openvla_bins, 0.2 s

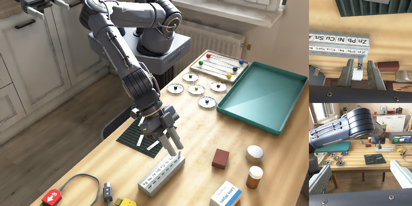R -381 -348 1041, 82 47 -32, -55 51 -66, 110. L 63 137 820, 50 85 16, 66 -49 57, 24. Camera 689, -2 -77 -64

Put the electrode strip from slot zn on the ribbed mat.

128 128 128 128 128 128 255 129 130 129 128 128 128 49
